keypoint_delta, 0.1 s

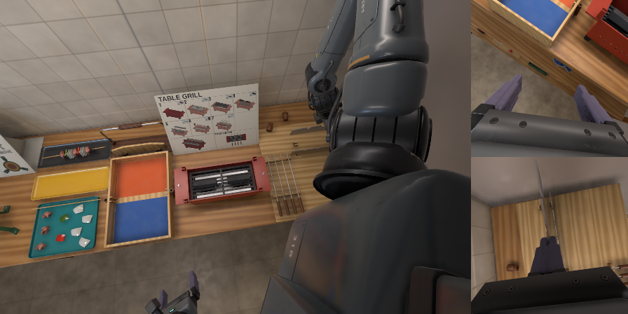R 367 688 401, 48 88 8, 16 0 -99, 3. L -179 751 -145, -24 84 49, 85 -6 52, 94. Base. Head -69 69. Camera 933, 0 93 36, 100 0 0

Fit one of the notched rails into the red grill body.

R499500500501499496500499504 L499500500 B509512500
